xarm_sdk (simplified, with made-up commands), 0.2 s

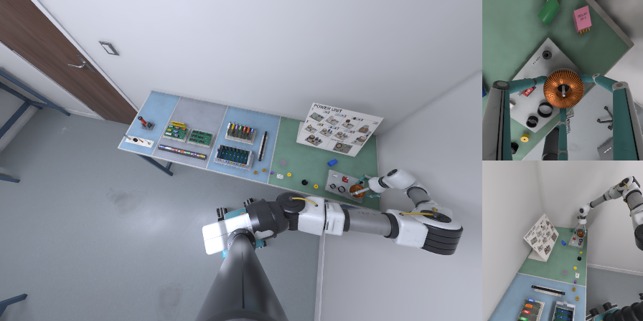R 13 -784 905, -2 0 -100, -93 38 2, 76, tips 0 -42 198, 39 24 199, -38 23 199. Base. Camera 31 -33 1927, 35 -9 -93, -27 -96 -1
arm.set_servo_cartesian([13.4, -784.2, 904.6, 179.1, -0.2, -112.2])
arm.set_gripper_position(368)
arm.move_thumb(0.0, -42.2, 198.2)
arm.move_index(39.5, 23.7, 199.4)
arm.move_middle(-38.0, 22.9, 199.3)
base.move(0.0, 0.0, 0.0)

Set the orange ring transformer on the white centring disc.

arm.set_servo_cartesian([13.6, -783.3, 905.3, 179.1, -0.3, -112.2])
arm.set_gripper_position(296)
arm.move_thumb(0.0, -2.1, 187.2)
arm.move_index(-12.7, -8.9, 179.4)
arm.move_middle(13.2, -8.4, 179.3)
